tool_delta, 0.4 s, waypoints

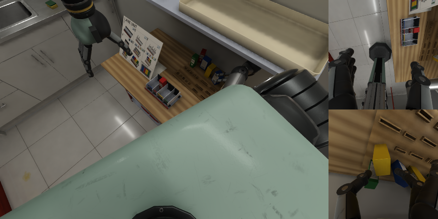R 447 689 497, 5 97 25, -93 -5 36, 53, tips 0 -36 145, 23 102 129, 0 34 147, -23 102 129. L -191 317 327, 0 100 0, 86 0 52, 126, tips 0 76 145, 23 -74 147, 0 -74 147, -23 -74 147. Base. Head -31 66. Camera 820, 0 91 40, 100 0 0

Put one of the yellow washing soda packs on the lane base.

R502499517500500500501t500501500i500499501m500499500r500500500 L500500500500500500500 B500500500
